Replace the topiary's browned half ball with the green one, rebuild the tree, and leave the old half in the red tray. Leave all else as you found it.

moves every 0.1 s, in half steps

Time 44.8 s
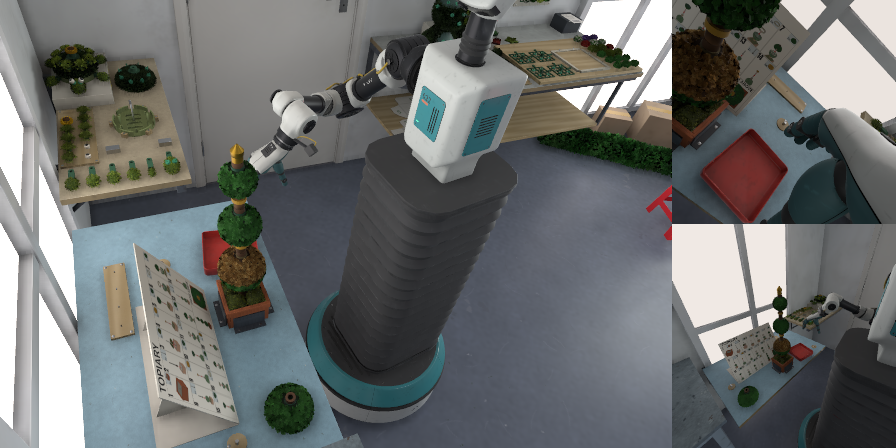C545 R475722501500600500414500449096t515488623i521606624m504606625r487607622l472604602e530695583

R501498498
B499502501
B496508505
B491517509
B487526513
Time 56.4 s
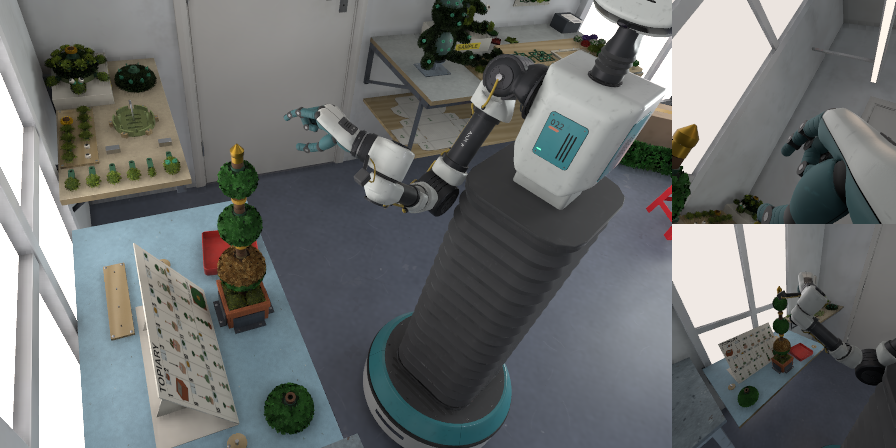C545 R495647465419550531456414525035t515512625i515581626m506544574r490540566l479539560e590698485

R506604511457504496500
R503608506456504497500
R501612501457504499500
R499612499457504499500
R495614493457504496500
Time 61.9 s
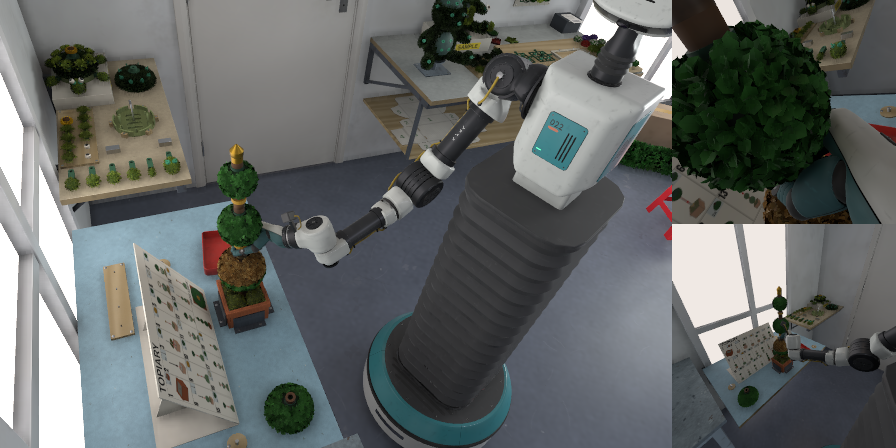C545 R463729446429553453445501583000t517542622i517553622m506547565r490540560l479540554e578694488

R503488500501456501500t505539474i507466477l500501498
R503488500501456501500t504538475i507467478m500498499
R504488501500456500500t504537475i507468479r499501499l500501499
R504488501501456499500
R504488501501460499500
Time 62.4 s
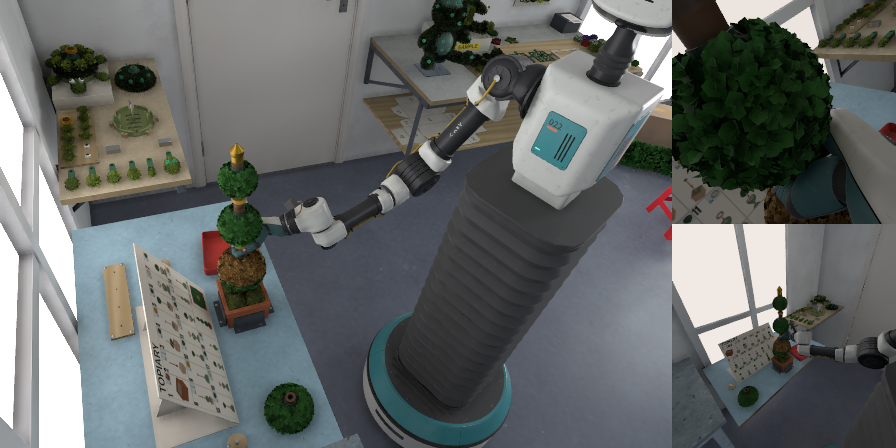C545 R464730446448552432420500561000t518543621i517552621m506546562r490541557l478541552e579695500

R504488501503462500500m500499500r500501499l500501499
R504488501503464500500
R504488501501464499500
R504488501500466500500
R504488501501466499500
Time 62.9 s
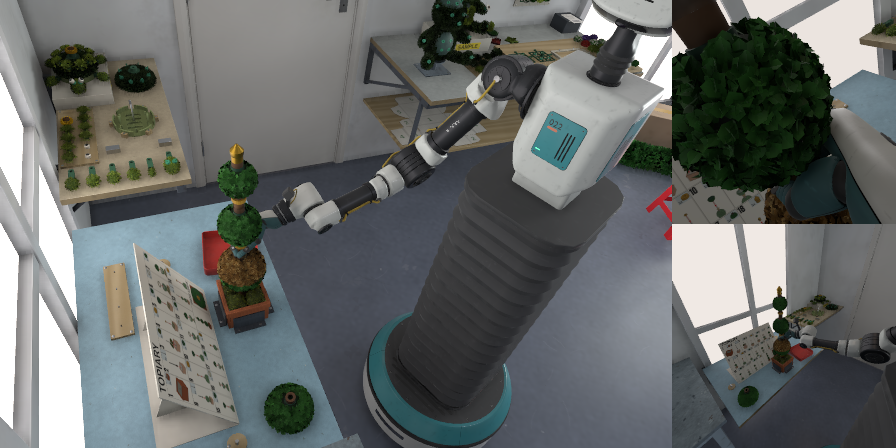C545 R465730445473552419405500531000t518542621i517551621m506546562r490542556l478542551e575694507

R504488501503466500500
R506488503503466500500
R504488504501464499500
R503488503501462499500
R503490503503460500500
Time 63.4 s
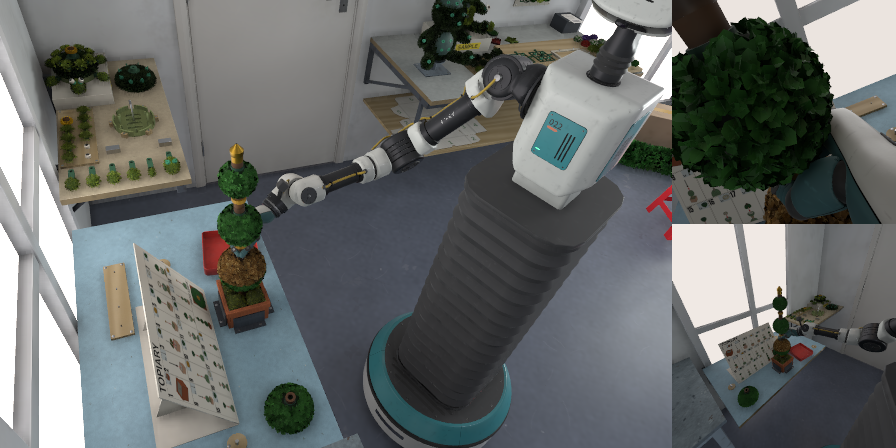C545 R466730445497552415400500503000t518542621i517551621m506546562r490542556l478542551e567687513

R504488504503458500500t503538474i507469480r500501499
R503488503501468499500
hold
R504488501
hold
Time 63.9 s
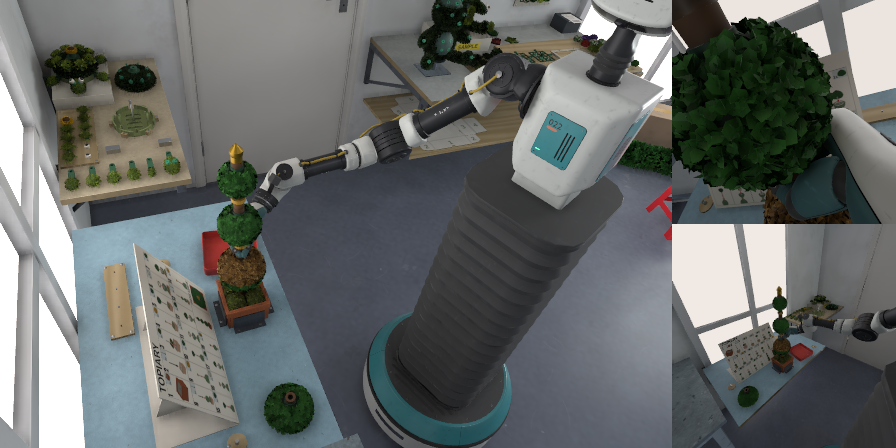C545 R466730445514552416401500483000t518542621i517551621m506546562r490543555l478542551e558680512

hold
hold
R503488503t500521489i503483491m500499501
R503488506t501500500i500499500m500500501
R503488508t500498500i499502500
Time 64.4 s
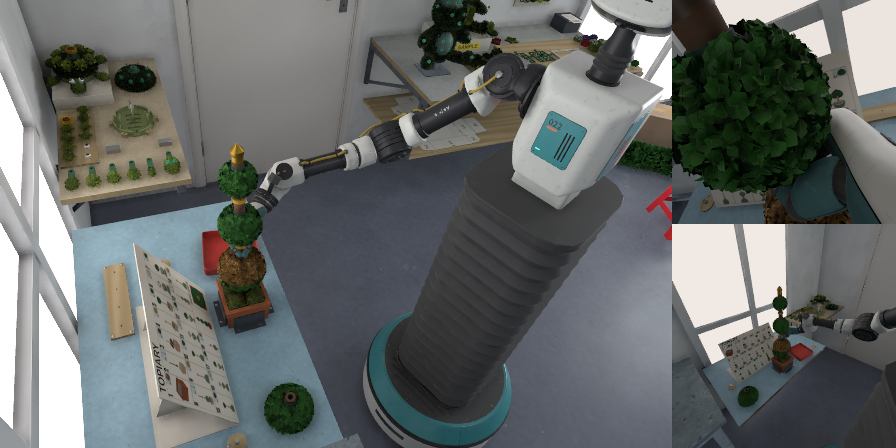C545 R467729445515552416401500483000t517539622i517553622m506546563r490543555l478542551e558680512

R502488510t500497500i499503500
R502492513t500488500i499511501m500500502r500499502l500499501
R502494515t500473501i499529502m500497505r500498506l501498505
R503500517t499470501i499533502m500496507r500499504l500499503
R503502517t499483501i500516501m500500506r500497504l501498505
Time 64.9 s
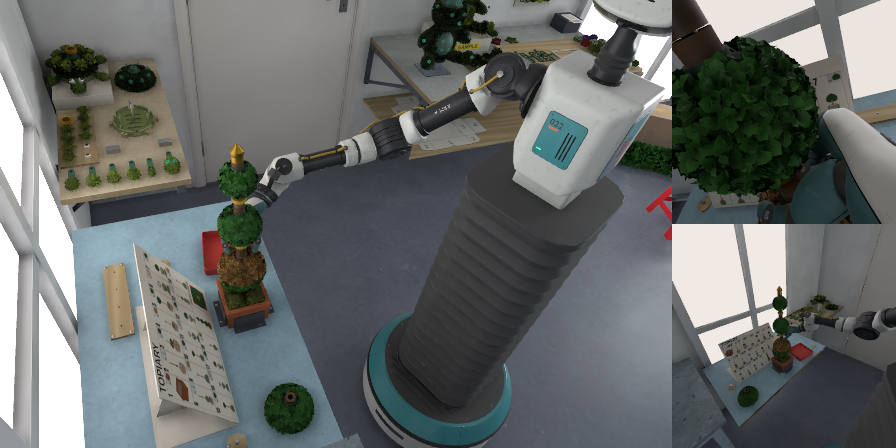C545 R466728449515553416402500483039t516510624i515586625m506543569r490541560l478541554e558679514

R502500521t499497501i500501501m500500506r500499505l500500503
R500496530
R496492545r500501503l500500502
R494486557m500500501r500500502
R493482567r500500501
